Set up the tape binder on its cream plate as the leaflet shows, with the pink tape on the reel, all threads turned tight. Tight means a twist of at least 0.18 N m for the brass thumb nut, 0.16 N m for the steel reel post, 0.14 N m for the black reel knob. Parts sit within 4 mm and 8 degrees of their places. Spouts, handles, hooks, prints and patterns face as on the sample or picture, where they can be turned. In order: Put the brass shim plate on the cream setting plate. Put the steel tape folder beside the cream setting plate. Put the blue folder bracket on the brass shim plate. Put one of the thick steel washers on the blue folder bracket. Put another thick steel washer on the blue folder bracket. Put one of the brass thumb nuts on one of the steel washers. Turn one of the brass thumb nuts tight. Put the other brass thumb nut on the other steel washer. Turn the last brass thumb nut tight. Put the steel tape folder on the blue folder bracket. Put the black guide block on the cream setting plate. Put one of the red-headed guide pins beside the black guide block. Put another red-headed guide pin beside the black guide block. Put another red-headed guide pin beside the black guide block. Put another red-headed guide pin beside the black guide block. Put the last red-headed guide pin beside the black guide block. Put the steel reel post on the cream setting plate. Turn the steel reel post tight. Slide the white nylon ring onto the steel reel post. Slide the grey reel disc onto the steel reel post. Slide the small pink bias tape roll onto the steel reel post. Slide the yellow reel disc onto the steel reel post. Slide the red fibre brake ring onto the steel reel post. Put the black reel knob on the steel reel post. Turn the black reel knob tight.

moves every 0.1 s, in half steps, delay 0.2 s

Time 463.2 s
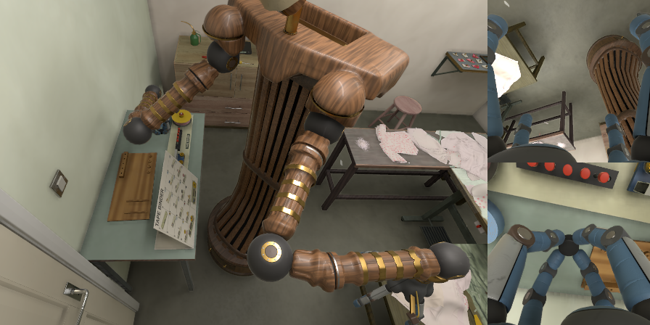C552 R402802533500600500448500415025t500478679i522500679m500523678r477500679e412701438 L631716296500600500409500459195t500610679i610500679m500390679r390500679e529656301

R545488595502492501500e493532579
R543490594502494501500e497532581
R543492594500494500500e499530584
R544496592500494500500e516546581
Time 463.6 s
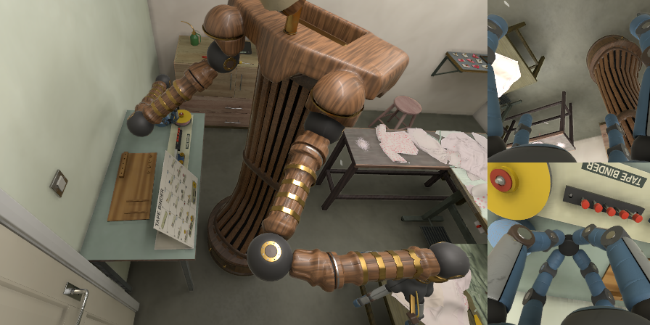C552 R413799557500600500453500412025t500478679i522500679m500523678r477500679e409709456 L631716296500600500409500459195t500610679i610500679m500390679r390500679e529656301

R539502581502492501500e545566564
R531508564502492501500e563572548
R520514541502494501500e563560531
R512518521502494501500e553546515
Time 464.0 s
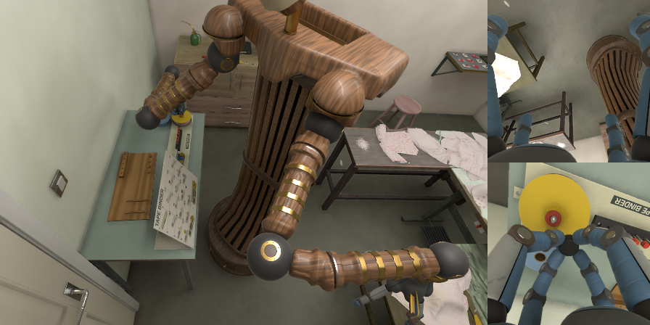C552 R422799577501600500458500409025t500478679i522500679m500523678r477500679e413720474 L631716297500600500409500459195t500610679i610500679m500390679r390500679e529657301

R505512509e531526504
R503504504501498503500
hold
hold
